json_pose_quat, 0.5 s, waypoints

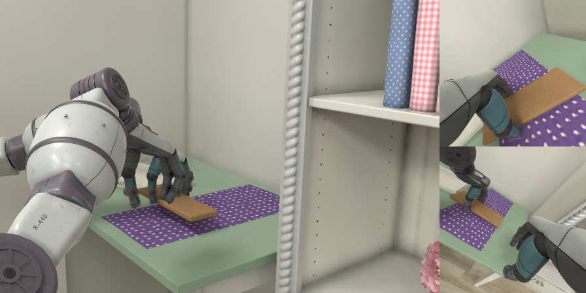R 690 -164 159, 0 0 -100, 100 0 0, 52, tips 22 22 153, 30 94 155, 6 94 154. L 879 77 62, -1 1 -100, -100 -1 1, 79, tips 21 -10 153, 29 -109 155, 6 -110 155. Base. Camera 199 -1044 496, 59 78 -22, 80 -60 2
{"right": {"position": [0.690, -0.164, 0.159], "rotation": [0.001, -0.707, -0.708, 0.001], "gripper": 0.052, "thumb": [0.022, 0.022, 0.153], "index": [0.030, 0.094, 0.155], "middle": [0.006, 0.094, 0.154]}, "left": {"position": [0.879, 0.077, 0.062], "rotation": [0.000, -0.710, 0.704, 0.005], "gripper": 0.079, "thumb": [0.021, -0.010, 0.153], "index": [0.029, -0.109, 0.155], "middle": [0.006, -0.110, 0.155]}, "base": [0.000, 0.000, 0.000]}

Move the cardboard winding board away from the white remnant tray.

{"right": {"thumb": [0.022, 0.021, 0.153], "middle": [0.006, 0.095, 0.154]}, "left": {"position": [0.880, 0.074, 0.023], "rotation": [-0.002, -0.713, 0.701, 0.001], "gripper": 0.064, "thumb": [0.023, -0.031, 0.152], "index": [0.030, -0.095, 0.155], "middle": [0.007, -0.101, 0.154]}}
